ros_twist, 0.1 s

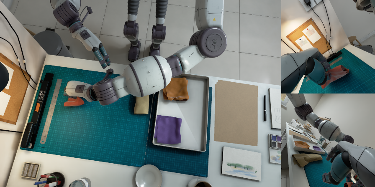R 542 -152 143, 36 35 -87, 62 61 50, 50, tips 21 23 153, 30 93 155, 6 93 155. L 711 -246 98, 0 -25 -97, 2 97 -25, 0, tips 21 -49 151, 30 -70 154, 6 -69 154. Base. Camera 952 77 1038, -29 -3 -96, -14 99 1

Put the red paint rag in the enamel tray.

right_twist: {linear: {x: 0.000, y: 0.000, z: 0.000}, angular: {x: 0.00, y: 0.00, z: 0.00}}
right_gripper: {position: 0.050}
right_thumb: {thumb_x: 0.000, thumb_y: 0.000, thumb_z: 0.000}
right_index: {index_x: 0.000, index_y: 0.000, index_z: 0.000}
right_middle: {middle_x: 0.000, middle_y: 0.000, middle_z: 0.000}
left_twist: {linear: {x: 0.009, y: 0.023, z: 0.059}, angular: {x: -0.11, y: 0.00, z: 0.00}}
left_gripper: {position: 0.000}
left_thumb: {thumb_x: 0.000, thumb_y: 0.000, thumb_z: 0.000}
left_index: {index_x: 0.000, index_y: 0.000, index_z: 0.000}
left_middle: {middle_x: 0.000, middle_y: 0.000, middle_z: 0.000}
cmd_vel: {linear: {x: 0.000, y: 0.000}, angular: {z: 0.00}}
